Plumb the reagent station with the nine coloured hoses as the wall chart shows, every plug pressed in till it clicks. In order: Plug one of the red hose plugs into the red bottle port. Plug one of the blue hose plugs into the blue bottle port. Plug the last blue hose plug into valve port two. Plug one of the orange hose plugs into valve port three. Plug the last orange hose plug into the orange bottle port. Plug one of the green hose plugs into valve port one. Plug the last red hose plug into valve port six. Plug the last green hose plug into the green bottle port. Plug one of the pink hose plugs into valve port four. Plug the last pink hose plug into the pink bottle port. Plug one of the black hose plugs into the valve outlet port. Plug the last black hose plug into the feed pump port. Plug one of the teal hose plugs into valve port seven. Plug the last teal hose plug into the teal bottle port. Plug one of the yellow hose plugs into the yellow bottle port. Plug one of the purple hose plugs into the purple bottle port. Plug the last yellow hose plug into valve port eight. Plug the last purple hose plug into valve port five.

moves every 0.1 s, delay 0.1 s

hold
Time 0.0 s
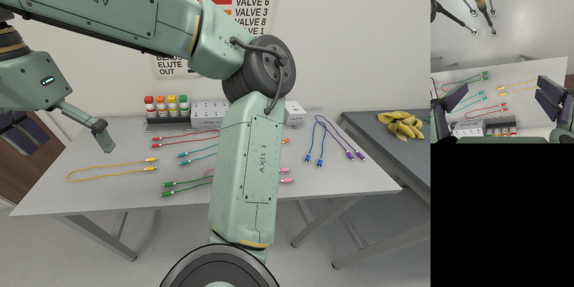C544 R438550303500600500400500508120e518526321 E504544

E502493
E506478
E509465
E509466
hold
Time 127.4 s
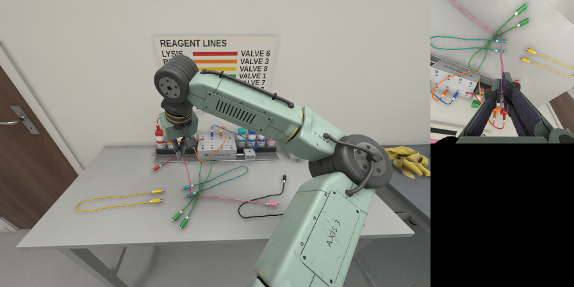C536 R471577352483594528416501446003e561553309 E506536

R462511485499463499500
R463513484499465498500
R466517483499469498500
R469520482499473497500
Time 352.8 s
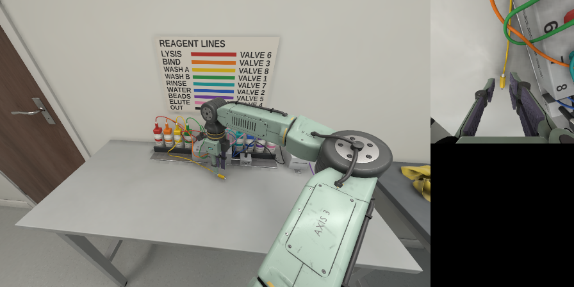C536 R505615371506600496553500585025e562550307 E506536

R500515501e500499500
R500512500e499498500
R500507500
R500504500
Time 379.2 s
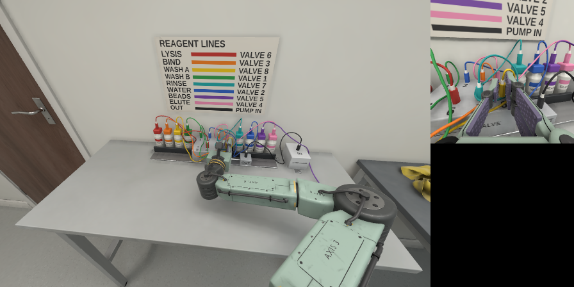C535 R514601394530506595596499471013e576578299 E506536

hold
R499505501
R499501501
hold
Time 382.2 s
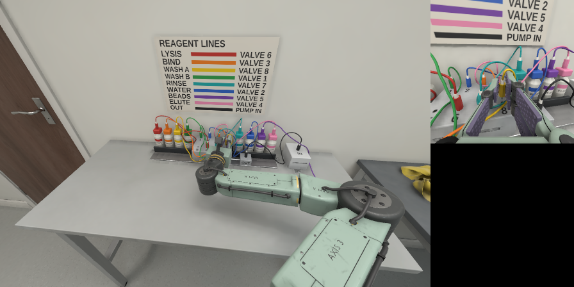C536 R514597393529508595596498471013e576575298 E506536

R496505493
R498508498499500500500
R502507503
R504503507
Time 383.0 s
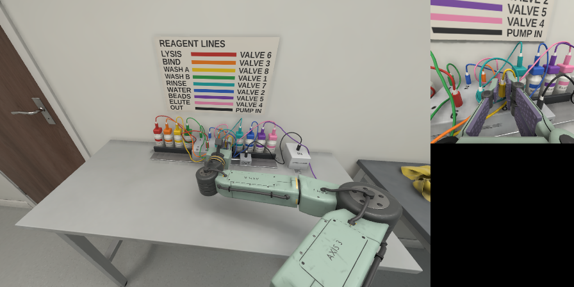C536 R514599394529510595596499471013e576576298 E506536

R500500500
R497500495
R496500494
R497500496
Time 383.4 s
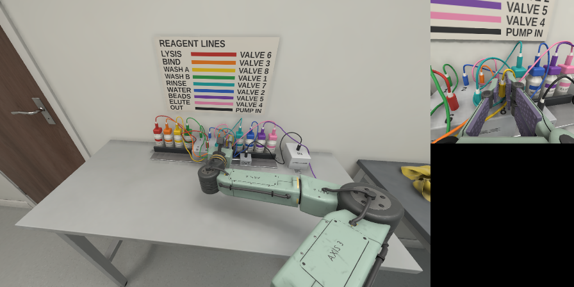C536 R515599395529510595596499471013e576576297 E506536

hold
hold
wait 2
R500500501501500499500
hold
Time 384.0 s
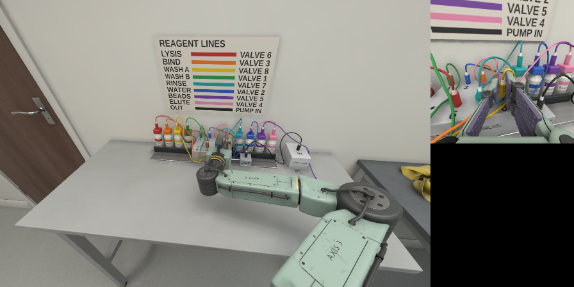C536 R514599394529510595596499471013e576576298 E506536

R500501500
R501505500
R500508500
R500509500
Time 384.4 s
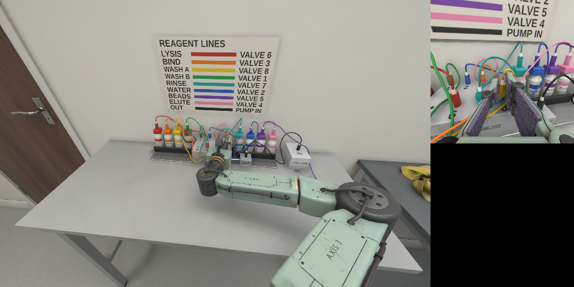C536 R514600394529509595596498471013e576577298 E506536

R500509500
R500510500
R500511501
R500511501
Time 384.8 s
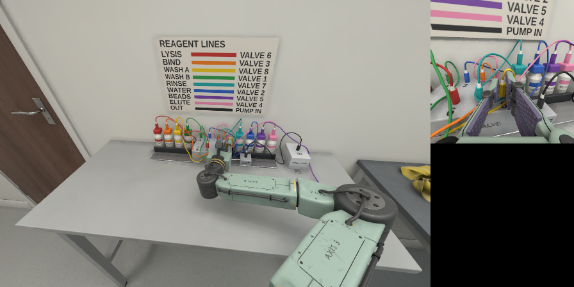C535 R514602394529507595596498471013e576578298 E506536

R500510501
R500506501
R500502501
R500501501
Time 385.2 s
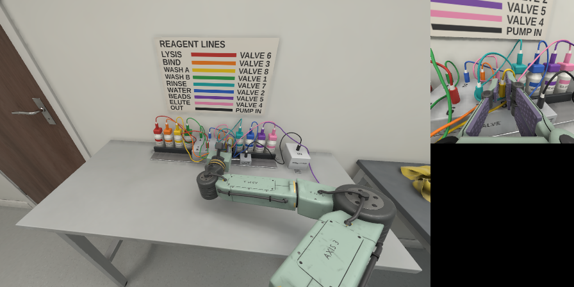C535 R514602394530506595596498471013e576578299 E506536

hold
hold
R500500500
R500497500
R500491500
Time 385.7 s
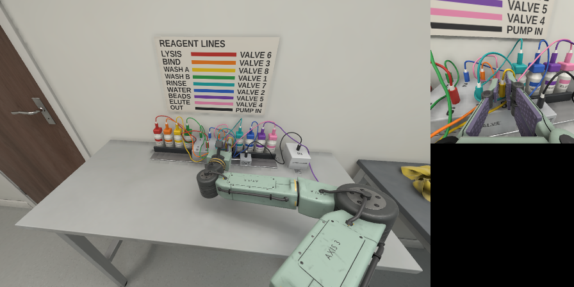C536 R514602394529509595596498471013e576578298 E506536

R500484500
R500476500
R500473500e502482496
R500473500
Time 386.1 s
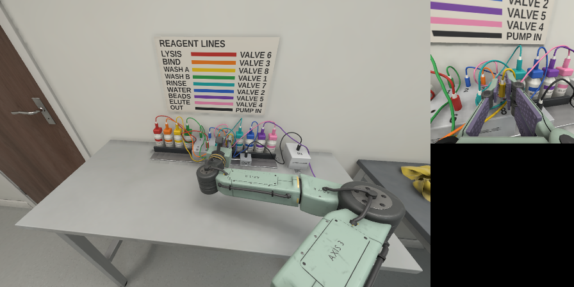C536 R514596394529509595596498471013e576575297 E506536

R500476500
R500485500
R500495500
R500506500
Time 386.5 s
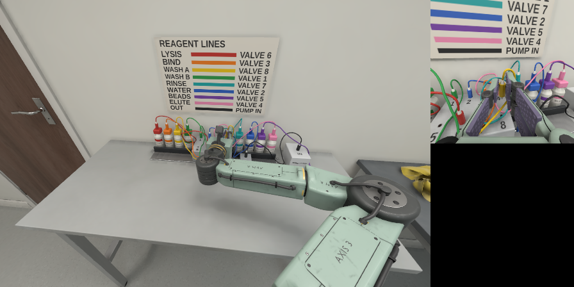C536 R514587394529509595596498471013e577569296 E506536

R500514500
R500521500
R500523500
R500519500
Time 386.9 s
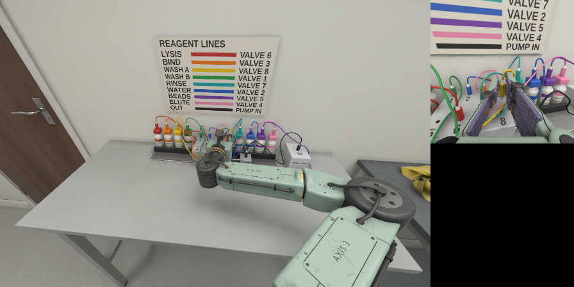C536 R514591394529509595596498471013e576572297 E506536

R500512500
R500506500
hold
hold
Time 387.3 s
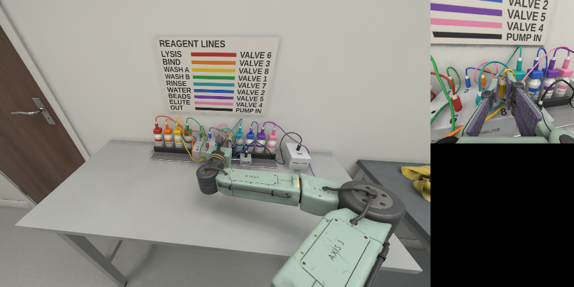C536 R514597394529509595596498471013e576575297 E506536

hold
R500502501
R500504502
R500505502
R500505500
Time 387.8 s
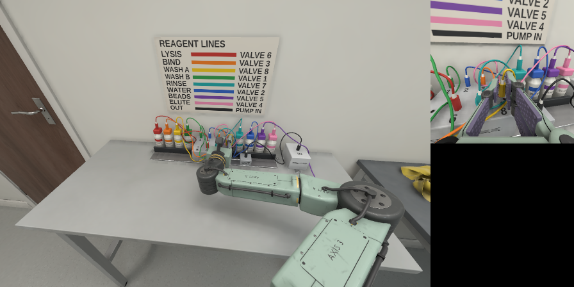C536 R514598394529509595596498471013e576575298 E506536

R500504493
R501502487
R503500483
R503500483
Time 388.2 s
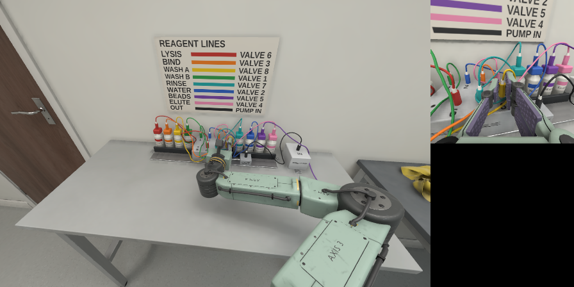C536 R514599392529509595596498471013e577576297 E506536

R503500482
R502501483
R501505488
R501508494
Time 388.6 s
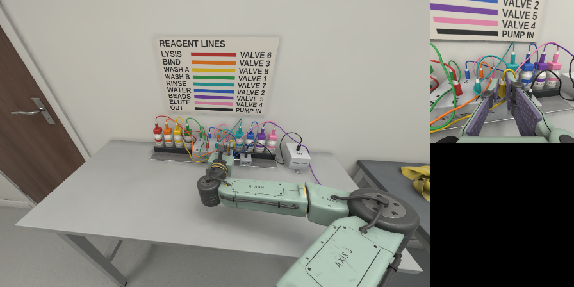C536 R515600384529509595596498471013e579576293 E506536

R500507498
R500502499
R500492501
R500485503
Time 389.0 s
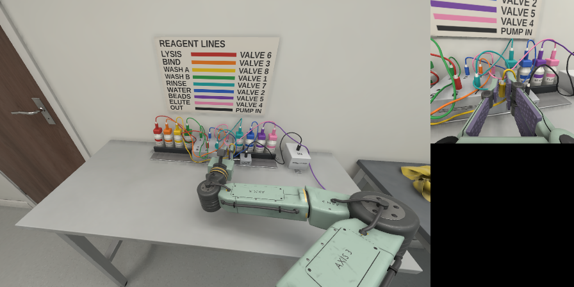C536 R515602383529509595596498471013e580577292 E506536

R499485507
R498489513
R497495519
R497500522
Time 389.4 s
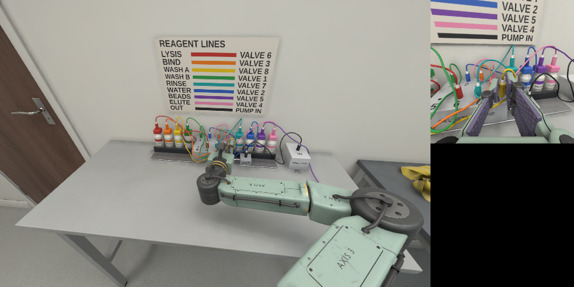C536 R515596386529509595596498471013e579574293 E506536

R498502519
R499501513
R499500506
hold
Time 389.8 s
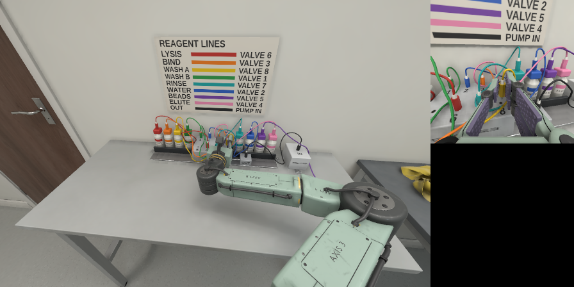C536 R514597393530509595596498470013e577575297 E506536

hold
hold
R500504500
R500507499
R500508499
